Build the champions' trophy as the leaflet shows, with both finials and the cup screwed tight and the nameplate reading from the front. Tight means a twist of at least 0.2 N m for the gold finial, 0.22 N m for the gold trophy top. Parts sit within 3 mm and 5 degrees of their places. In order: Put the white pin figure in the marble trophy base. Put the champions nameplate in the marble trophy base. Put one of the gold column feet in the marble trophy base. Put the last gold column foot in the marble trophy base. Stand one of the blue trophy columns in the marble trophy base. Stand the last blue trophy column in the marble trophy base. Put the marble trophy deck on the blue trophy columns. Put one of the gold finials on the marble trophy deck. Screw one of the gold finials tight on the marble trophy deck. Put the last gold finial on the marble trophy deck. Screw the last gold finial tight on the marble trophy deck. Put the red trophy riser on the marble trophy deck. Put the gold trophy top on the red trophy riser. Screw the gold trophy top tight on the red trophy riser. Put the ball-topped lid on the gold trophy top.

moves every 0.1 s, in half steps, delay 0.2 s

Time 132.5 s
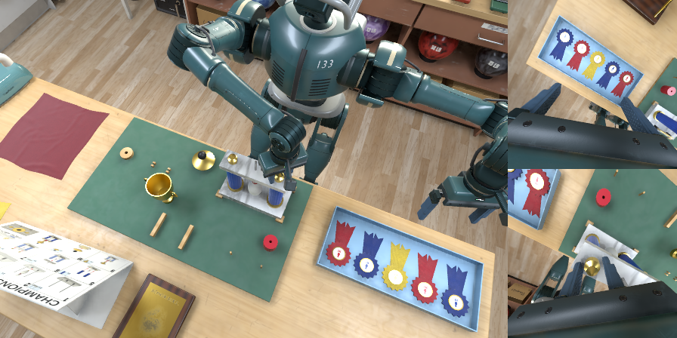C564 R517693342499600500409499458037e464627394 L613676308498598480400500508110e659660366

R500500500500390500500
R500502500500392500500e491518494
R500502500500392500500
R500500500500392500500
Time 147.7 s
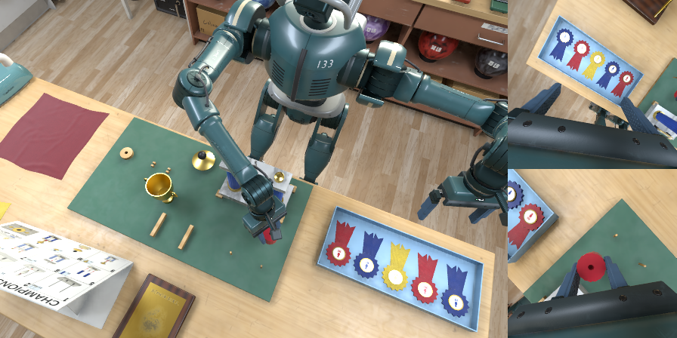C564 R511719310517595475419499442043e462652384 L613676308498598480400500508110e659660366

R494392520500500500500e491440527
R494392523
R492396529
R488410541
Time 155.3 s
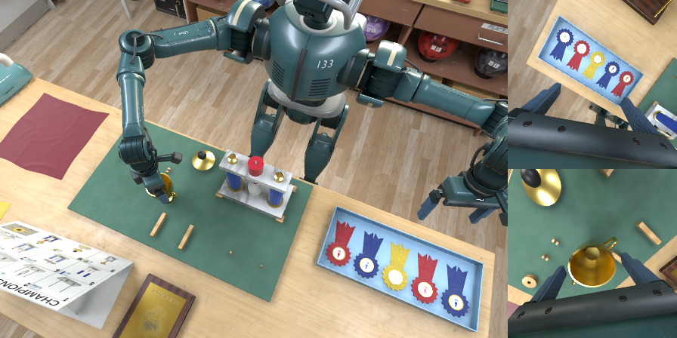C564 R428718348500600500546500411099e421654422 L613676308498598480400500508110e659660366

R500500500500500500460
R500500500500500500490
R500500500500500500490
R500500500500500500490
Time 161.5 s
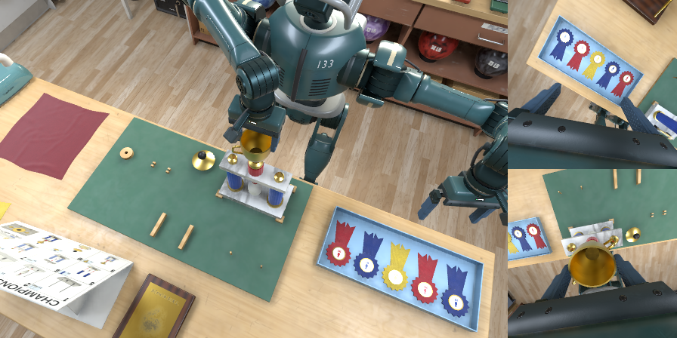C564 R501658350500600500411500546076e468603416 L613676308498598480400500508110e659660366

R497502499501608502500e501500497
R497502499501608502500e499502498
R497502499501604502500e503500501
R497502499501586502500e501502497
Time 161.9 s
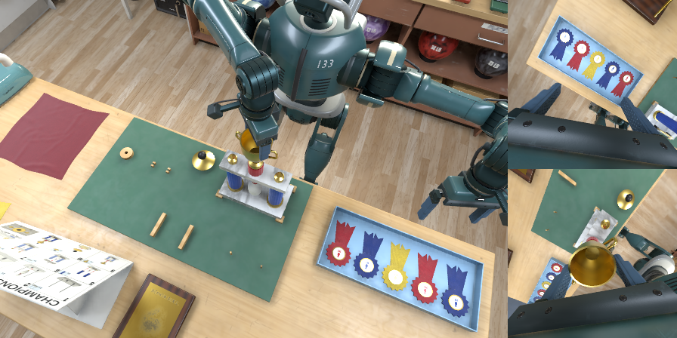C564 R501658350500600500463500593076e468603417 L613676308498598480400500508110e659660366

R497502499501560502500
R497502499501532502500
hold
hold
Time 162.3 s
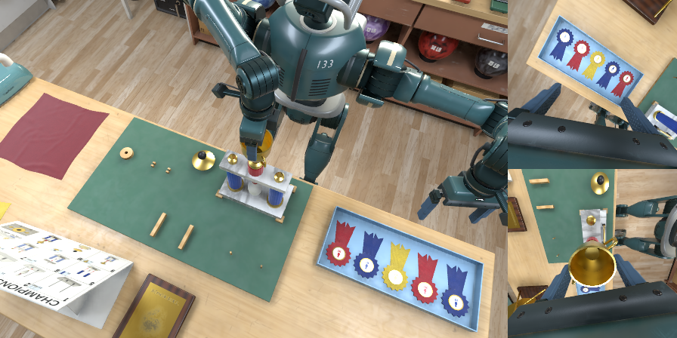C564 R501658350500600500525500597076e469603417 L613676308498598480400500508110e659660366

R499500498500500500500
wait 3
R499500498500500500514
hold
hold
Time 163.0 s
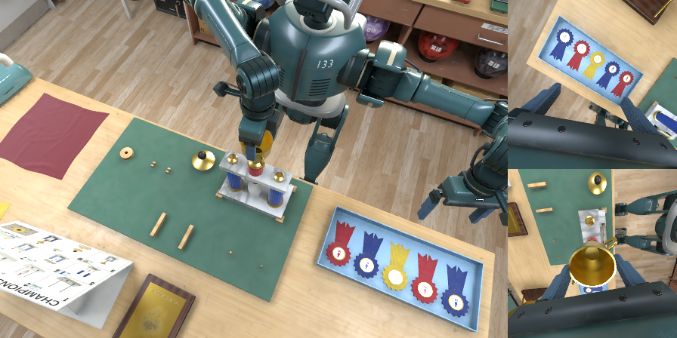C564 R501658350500600500530500595076e469602417 L613676308498598480400500508110e659660366

R501500502500498500500
hold
R500488500500490500500
R498476501502476499500
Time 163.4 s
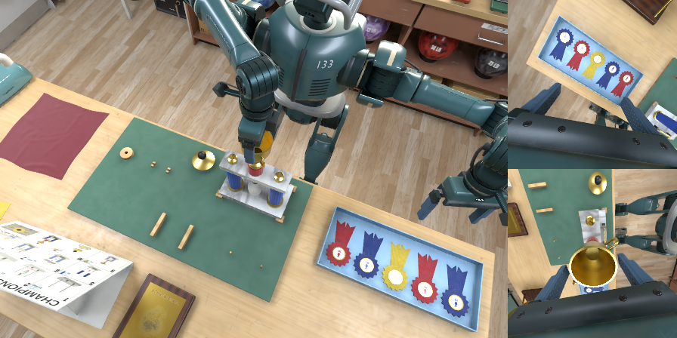C564 R501658349500600500530500595090e469602417 L613676308498598480400500508110e659660366

R498480501502442499500
R500492500500408500500
R499498498500390500500
R500500500500384500500
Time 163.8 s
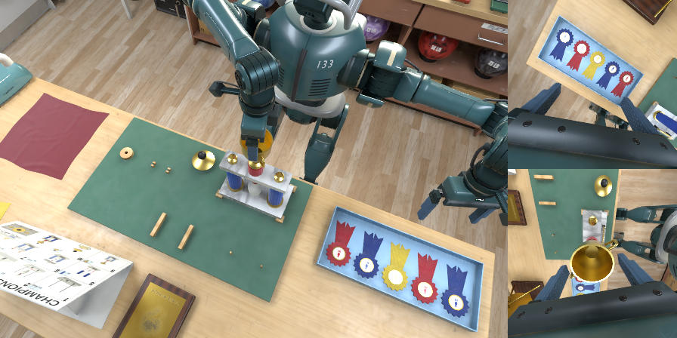C564 R501655350500600501516499599090e468604416 L613676308498598480400500508110e659660366

R500500500500384500500e477522484
R500500500500384500500
R500500500500384500500
R500502500500384500500
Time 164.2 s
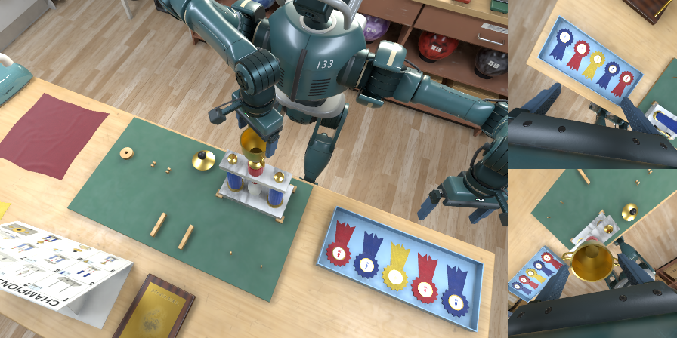C564 R500655350499600501431499572090e462609412 L613676308498598480400500508110e659660366

R500502500500384500500e485522484
R500500500502384499500
R500500500502386499500
R499500498499386498500
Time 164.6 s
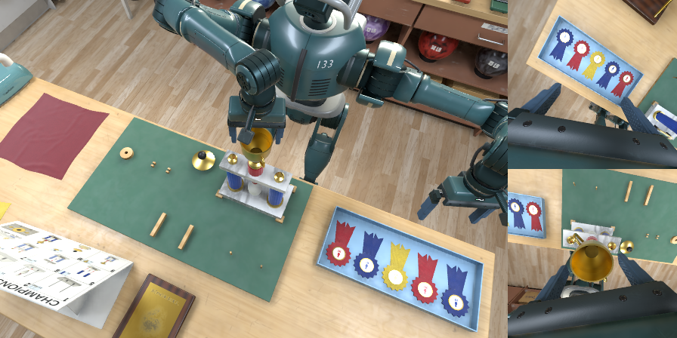C564 R500655349499600500400499493090e458614408 L613676308498598480400500508110e659660366

R500500500499384498500e490522488
R500500500500384500500
R500500500500384500500e498508494
R500500500500384500500
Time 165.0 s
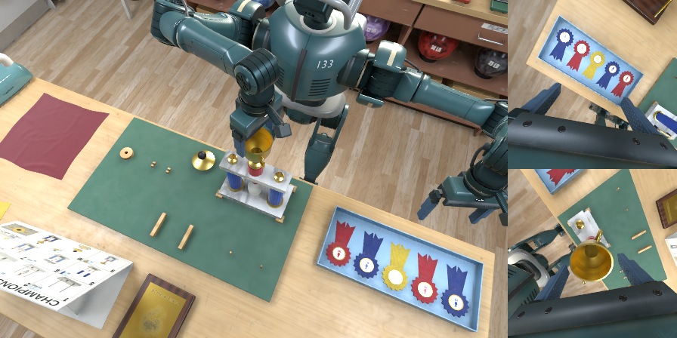C564 R500655349499600500441499420090e455620404 L613676308498598480400500508110e659660366

R500500500500384500500e500500500
R500502500500384500500e501500497
R502500499500384500500e503496501
R500500500502384499500e502500499
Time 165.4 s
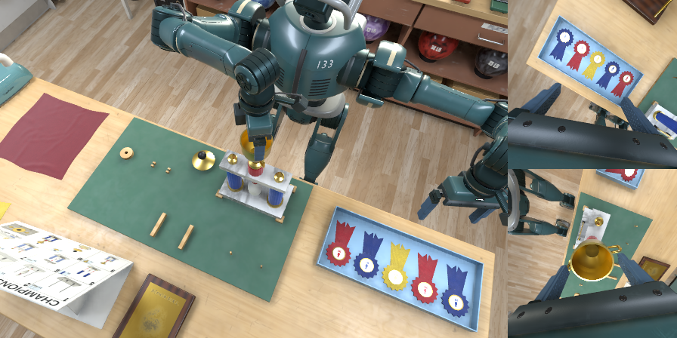C564 R500655349499600499512500401090e454622403 L613676308498598480400500508110e659660366

R500498500500384500500e503498501
R500500500500384500500e501502497
R500500500500384500500e502498499
R500502500500386500500
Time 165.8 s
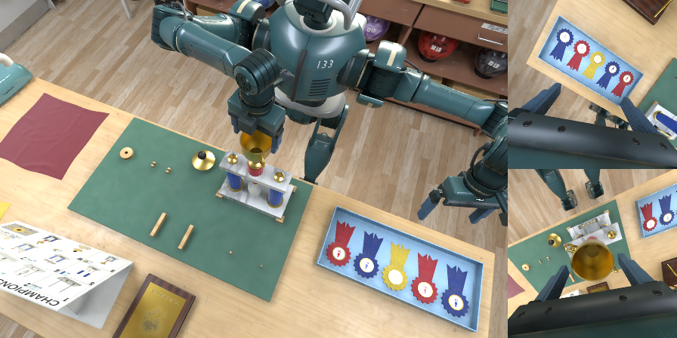C564 R501655349500600500589500455090e454621403 L613676308498598480400500508110e659660366

R501512502500402500500e493516490
R500526500500426500460e489520490
R500522500500458500460
R500508500500484500460
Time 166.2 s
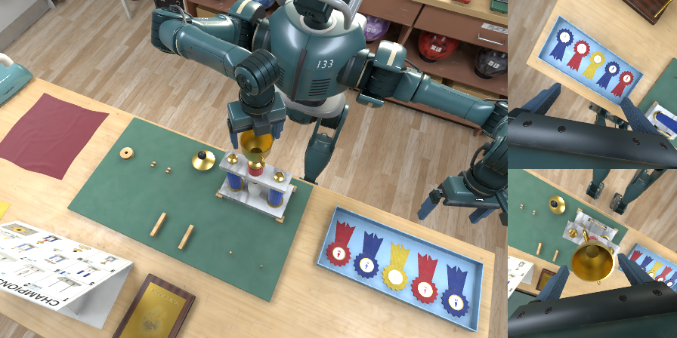C564 R501656349499600500594500534090e454623402 L613676308498598480400500508110e659660366

R500500500500498500460
R499500498500502500490
R499500498500520500490
R499500498500544500490
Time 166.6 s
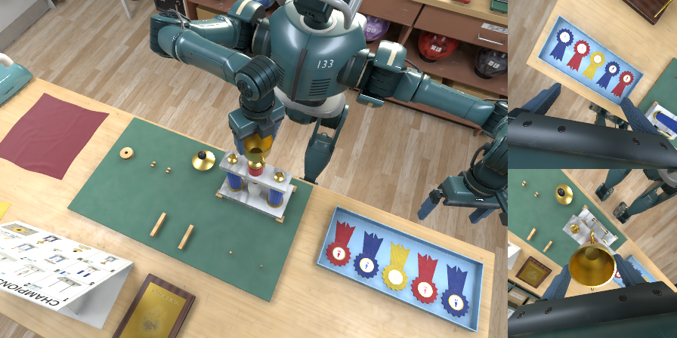C564 R501658349500600500586500552077e452625401 L613676308498598480400500508110e659660366

R499500498500574500500
R499500498500600500500e507478515
R499500498500612500500
R499500498501616502500
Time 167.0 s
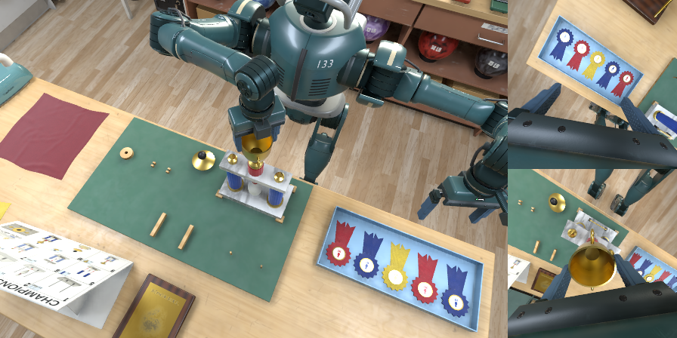C564 R501658349500600500597500523076e453624402 L613676308498598480400500508110e659660366

R499500498501616502500e511472517
R497500499499614503500
R497500499499614503500e515470519
R497500499501614502500
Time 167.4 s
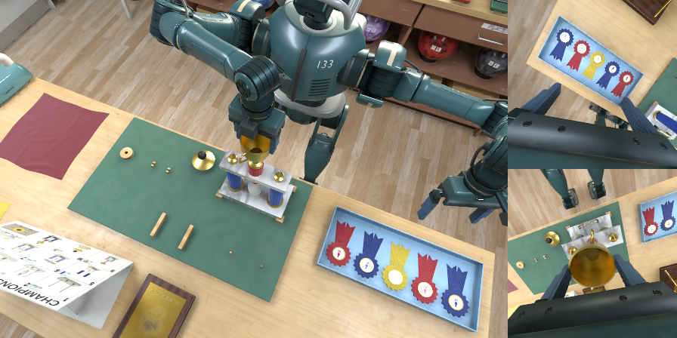C564 R501658350500600500582500442076e455619406 L613676308498598480400500508110e659660366

R497500499501614502500e522472519
R497500499501614502500
R497502499501614502500
R497502499501614502500e526472519
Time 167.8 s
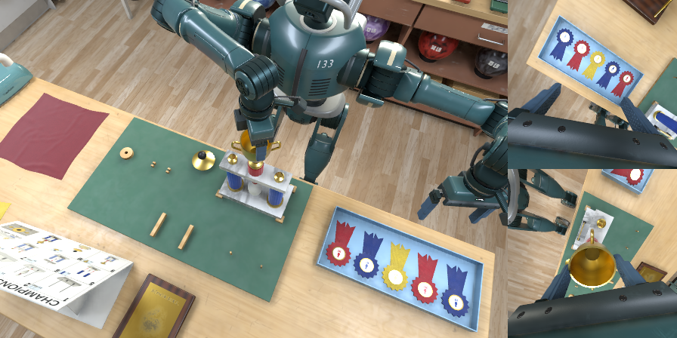C564 R501658349500600500510500401076e458613410 L613676308498598480400500508110e659660366

R497502499501614502500
R497502499501614502500
R497502499501614502500e535474518
R497500499501614502500
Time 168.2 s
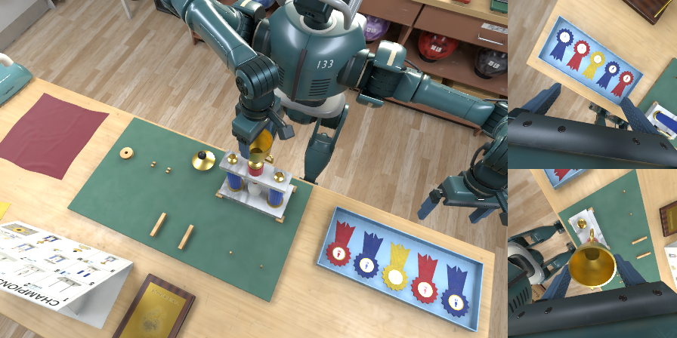C564 R501658350500600500440500420076e463607414 L613676308498598480400500508110e659660366

R497500499501614502500e516490506
R497500499499614503500e500500500
R497500499499614503500e499500498
R497500499499614503500e500500500
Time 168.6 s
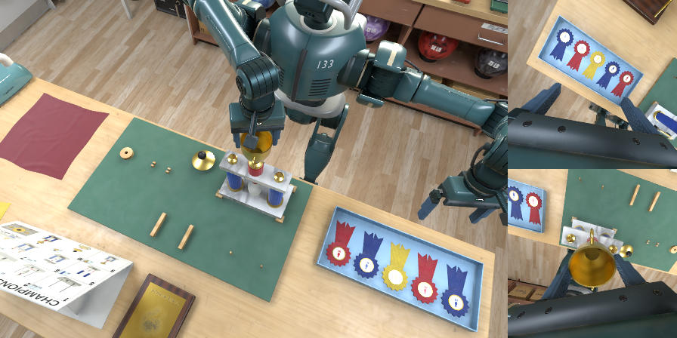C564 R501658350500600500400500493076e468603416 L614676308498598480400500508110e659660366

R497500499501614502500e502500499
R497500499501614502500e506498501
R497500499501614502500e506498501
R497500499501612502500e501502497
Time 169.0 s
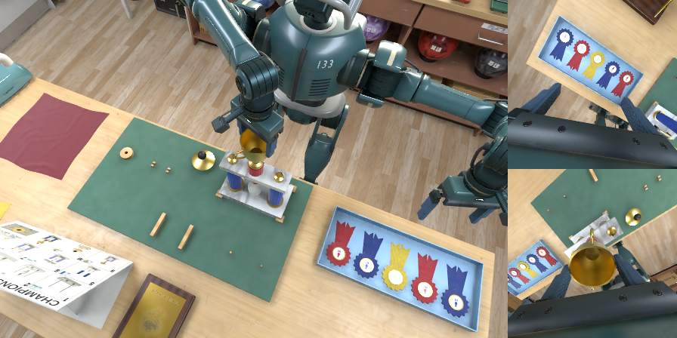C564 R501658350500600500437500577076e468603416 L613676308498598480400500508110e659660366

R497500499502596503500
R497500499501570502500e500502496
R497500499503540501500
R497500499503516501500
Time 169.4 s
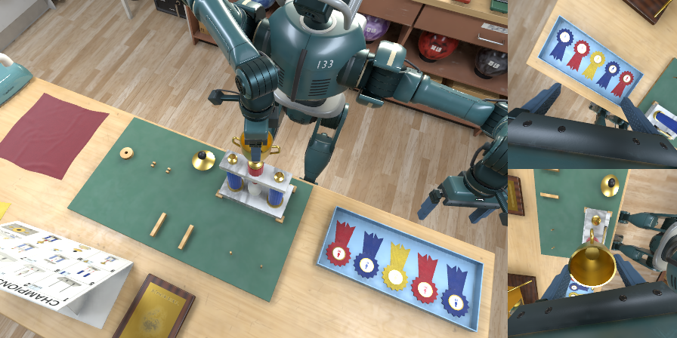C564 R501658350500600500512500599076e469603417 L613676308498598480400500508110e659660366

R498500501
hold
R498500501503498501514
hold
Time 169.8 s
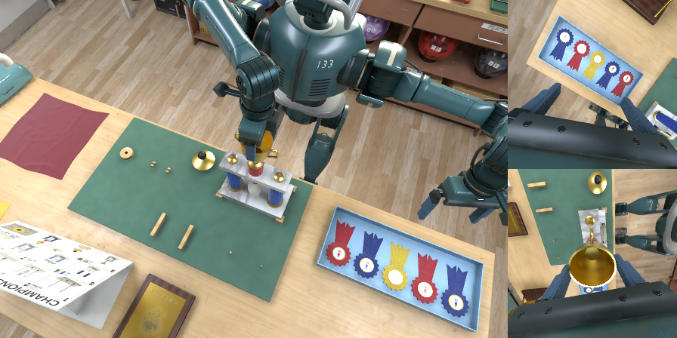C564 R501658350500600500530500595076e468603416 L613676308498598480400500508110e659660366

hold
R500500500
R500498500500498500500
R500488500500480500500
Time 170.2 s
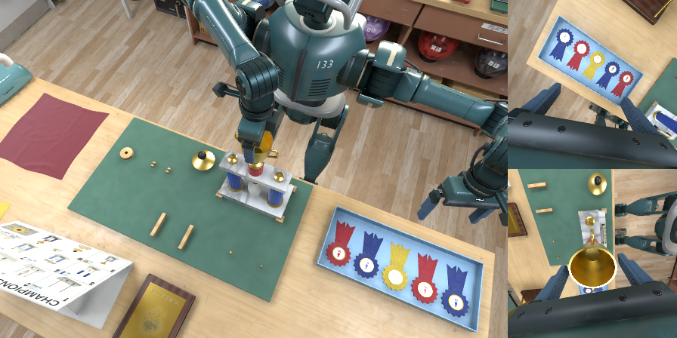C564 R500659350500600501530499596090e468603416 L613676308498598480400500508110e659660366

R500476500500454500500
R500480500500424500500
R500492500500402500500
R500498500502390499500
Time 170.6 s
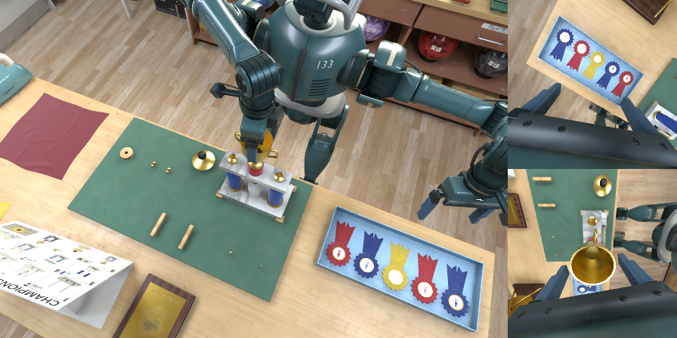C564 R500657350499600501519499598090e468604416 L613676308498598480400500508110e659660366

R500500500502388499500
R500500500499386498500
R500500500499386498500
R498500501500388500500e483522485
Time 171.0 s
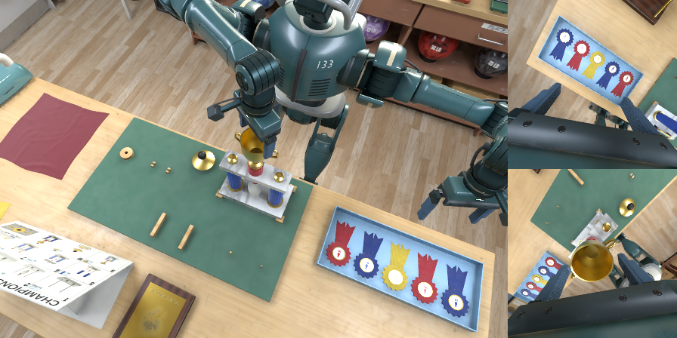C564 R500655350499600501440499580090e462609412 L613676308498598480400500508110e659660366

R500502500500388500500
R502502499500386500500
R500500500500388500500
R500500500500388500500e490520485
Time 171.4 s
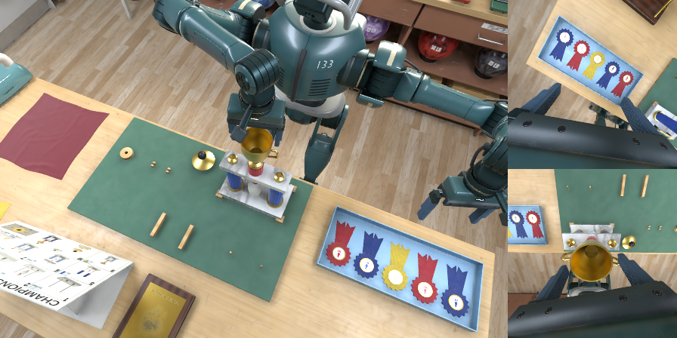C564 R500655350499600500400499507090e457615408 L613676308498598480400500508110e659660366

R500500500502386499500
R500500500502386499500
R499500498500388500500e496510493
R500500500500388500500e498502501
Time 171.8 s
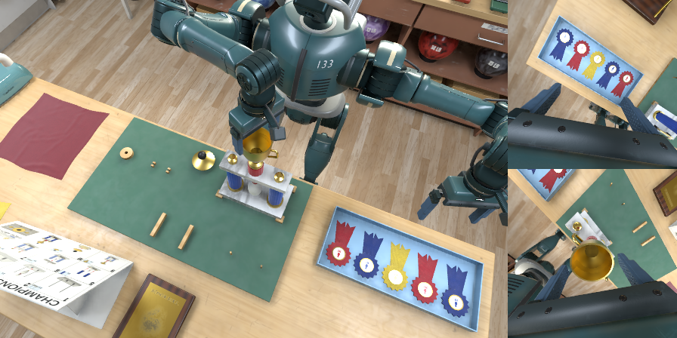C564 R500655350499600500429499430090e455620404 L613676308498598480400500508110e659660366

R501500502500386500500e499498503
R500500500502386499500e499502498
R499500498502388499500e500500500
R501502497500388500500e500502500
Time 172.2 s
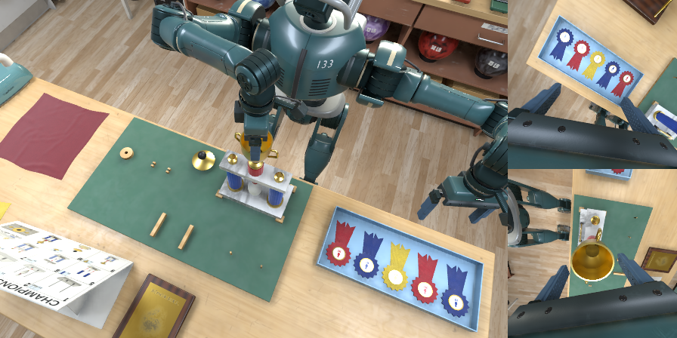C564 R500655350499600500506500400090e454621403 L613676308498598480400500508110e659660366

R502500499499386498500e502496503
R501500502500386500500
R498498501500386500500e500500500
R500500500502386499500e501500497
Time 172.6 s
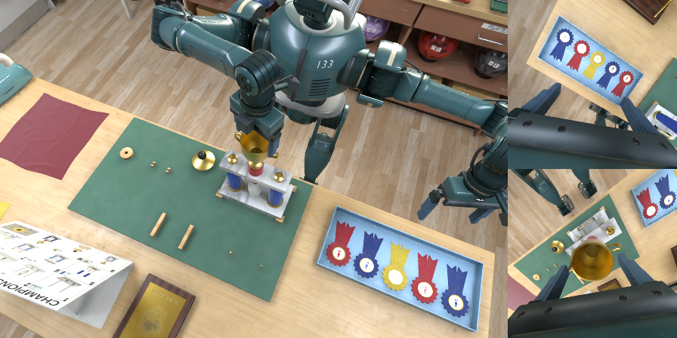C564 R501655349499600500579500438090e454621403 L613676308498598480400500508110e659660366

R502500499500388500500
R500514500500404500500
R500526500500426500460
R500520500500458500460
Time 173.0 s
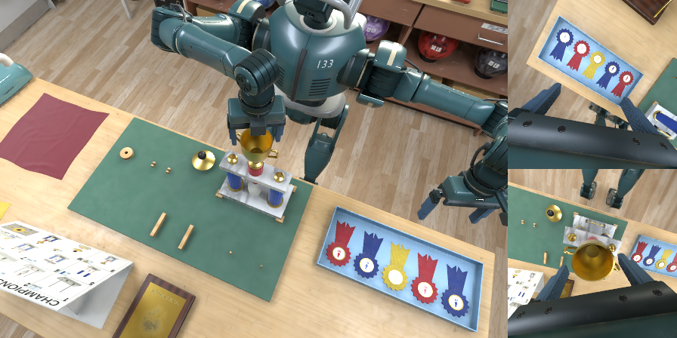C564 R501655349499600500598501518090e454623402 L613676308498598480400500508110e659660366

R501508502500486500460
R498502501500498500460
R497502499500502500490
R497502499500520500490e503490505
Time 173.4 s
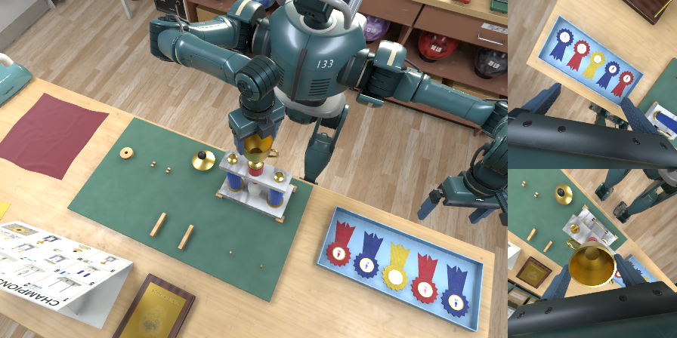C564 R501658349500600500586500551077e452627400 L613676308498598480400500508110e659660366

R497502499501544502490
R497502499501574502500
R497502499500600500500
R497502499500612500500e506474517
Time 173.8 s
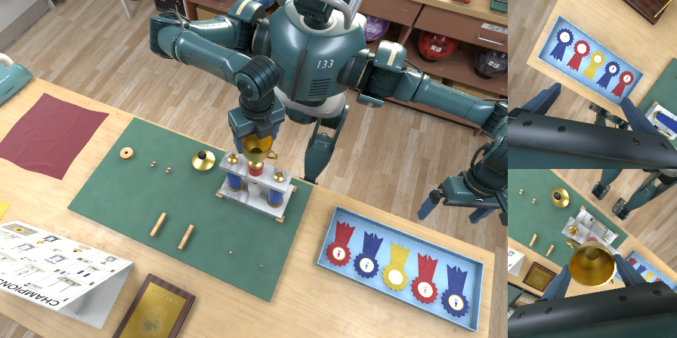C564 R501658349500600500590500543077e452625401 L613676308498598480400500508110e659660366

R497502499500614500500
R497502499501616502500
R497502499501616502500
R497502499499616503500e515470519
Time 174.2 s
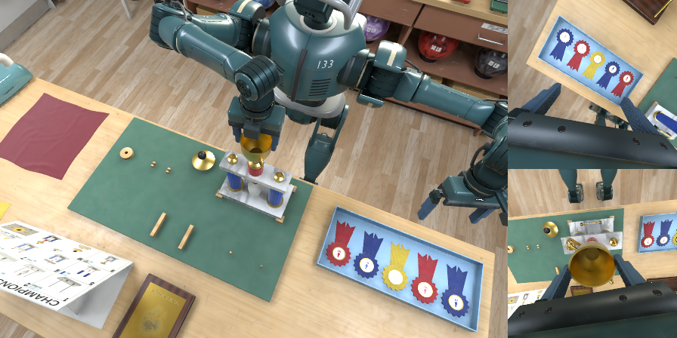C564 R501658349500600500592500462077e454621404 L614676308498598480400500508110e659660366

R497502499499616503500
R497502499501614502500
R497502499501614502500e521472517
R497502499501614502500
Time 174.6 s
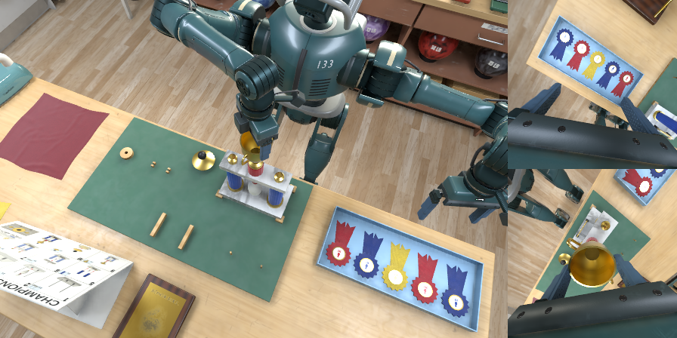C564 R501658349500600499541500409077e456615408 L613676308498598480400500508110e659660366

R497502499501614502500
R497502499501614502500e526472519
R497502499501614502500
R497502499501614502500
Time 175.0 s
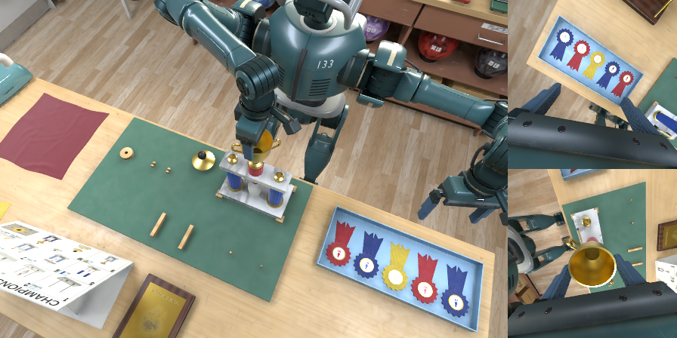C564 R501658350500600500449499414077e460610412 L613676308498598480400500508110e659660366

R497502499500614500500e532474520
R497502499498614501500e524482515
R497502499499614503500e512492507
R497500499501614502500e506496501
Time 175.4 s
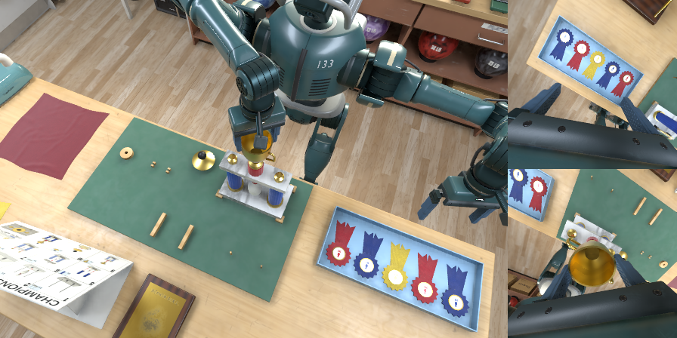C564 R501659350500600501402500482077e467604415 L613676308498598480400500508110e659660366

R497500499501614502500e506498501
R497500499499614503500e503500501
R497500499499614503500e499502498
R497500499501614502500e498502497
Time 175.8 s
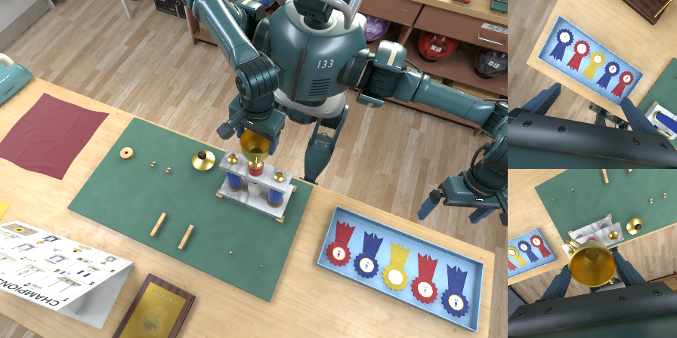C564 R501659350501600501422500563077e468603416 L613676308498598480400500508110e659660366

R497500499501612502500e504498500
R497500499501594502500e502500499
R498500501503570501500
R498500501503540501500
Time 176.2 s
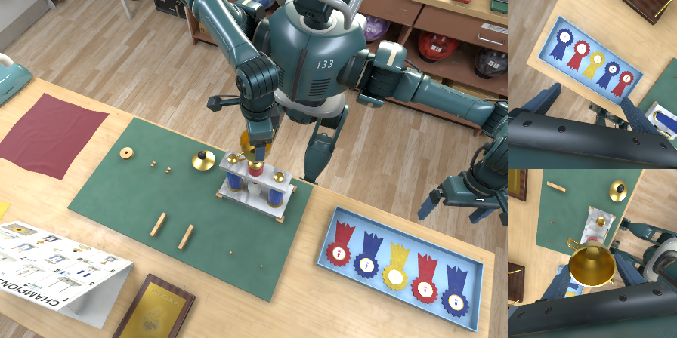C564 R501659350500600500495500600077e468603417 L613676308498598480400500508110e659660366

R498500501503516501500
hold
hold
R498500501502500499514
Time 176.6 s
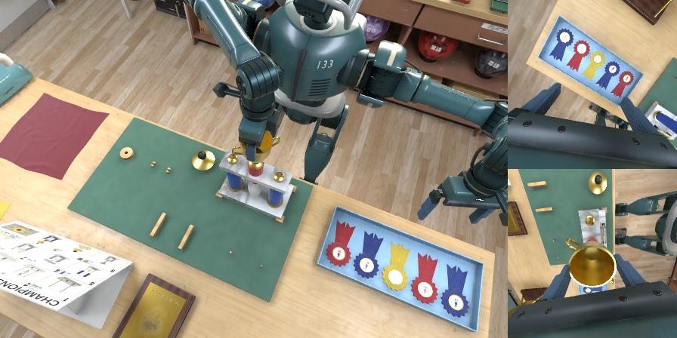C564 R501659350500600500530500596076e469603417 L613676308498598480400500508110e659660366

hold
hold
R500500500501498502500
R500496500501490502500
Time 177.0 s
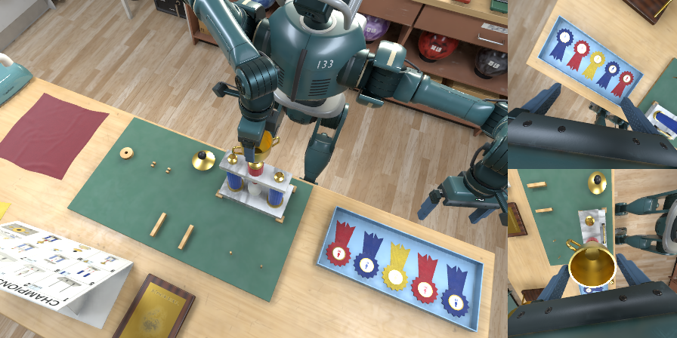C564 R501659350500600500530500595085e469603417 L613676308498598480400500508110e659660366

R500482500500468500500
R500476500500440500500
R500484500500414500500
R500496500500398500500
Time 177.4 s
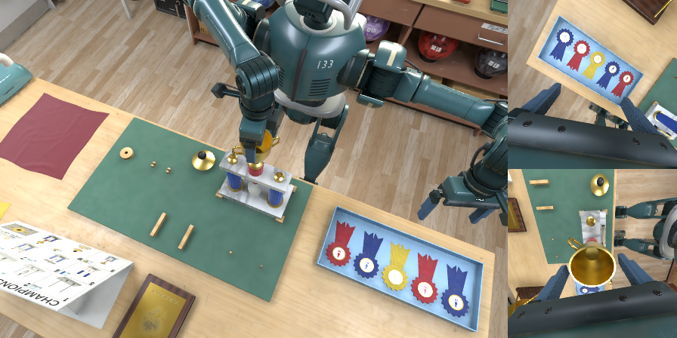C564 R500657350500600501519499598090e468603416 L613676308498598480400500508110e659660366

R499500498500392500500
R500500500502392499500
R500500500502392499500
R500500500499390498500
